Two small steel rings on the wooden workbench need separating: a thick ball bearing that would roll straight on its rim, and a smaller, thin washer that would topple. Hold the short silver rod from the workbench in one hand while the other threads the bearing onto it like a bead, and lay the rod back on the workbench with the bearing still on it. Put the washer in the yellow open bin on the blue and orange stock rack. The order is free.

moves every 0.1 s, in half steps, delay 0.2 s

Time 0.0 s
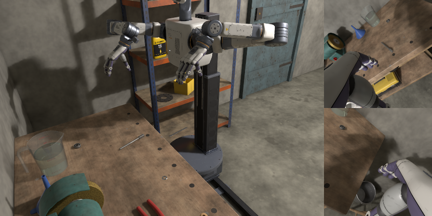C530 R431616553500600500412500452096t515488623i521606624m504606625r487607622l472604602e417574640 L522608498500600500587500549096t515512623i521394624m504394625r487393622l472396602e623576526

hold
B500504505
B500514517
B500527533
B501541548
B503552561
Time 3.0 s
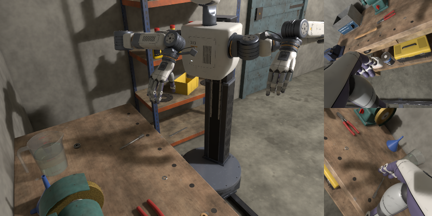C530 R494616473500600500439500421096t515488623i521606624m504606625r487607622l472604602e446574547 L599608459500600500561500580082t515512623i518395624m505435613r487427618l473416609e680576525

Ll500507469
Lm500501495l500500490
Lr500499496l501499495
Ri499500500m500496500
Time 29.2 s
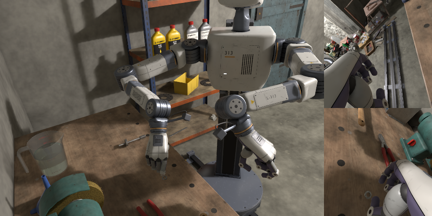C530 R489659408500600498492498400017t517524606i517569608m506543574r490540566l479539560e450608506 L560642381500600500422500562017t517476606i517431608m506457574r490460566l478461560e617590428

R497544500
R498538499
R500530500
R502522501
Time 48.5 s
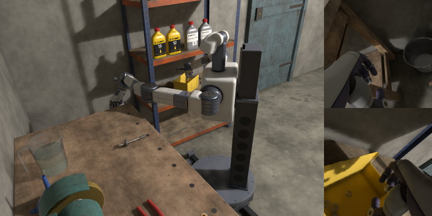C530 R542724773503596526511473596020t517522606i517571608m506543574r490540566l479539559e602648696 L408700599500600500567500574017t517476606i517431608m506457574r490460566l478461560e470648547

R505490491
hold
hold
hold
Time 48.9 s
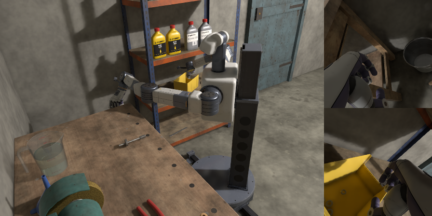C530 R544718768503595530510470595020t517522606i517571608m506543574r490540566l479539559e608645694 L408700599500600500567500574017t517476606i517431608m506457574r490460566l478461560e470649547

hold
hold
hold
hold
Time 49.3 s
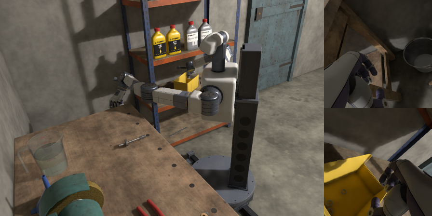C530 R544719768503595530510470595020t517522606i517571608m506543574r490540566l479539559e608645694 L408700599500600500567500574017t517476606i517431608m506457574r490460566l478461560e470649547

hold
hold
hold
hold
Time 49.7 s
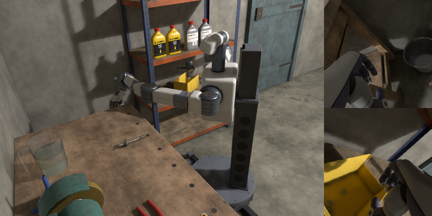C530 R544719768503595530510470595020t517522606i517571608m506543574r490540566l479539559e607645694 L408700599500600500567500574017t517476606i517431608m506457574r490460566l478461560e470649547

done
